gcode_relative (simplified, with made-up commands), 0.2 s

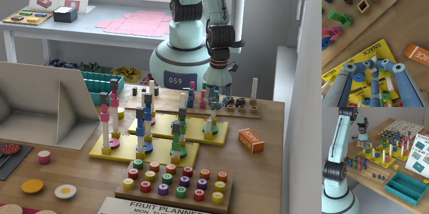R 485 197 89, -2 -2 -100, 89 46 -3, 6, tips 0 -13 146, 9 5 145, -10 5 145. Base. Camera 1990 338 862, -87 -19 -46, -22 98 1

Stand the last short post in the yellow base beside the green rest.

G91 G1 X-0.1 Y0.0 Z-9.1 A0.0 B0.0 C0.0 S0.0
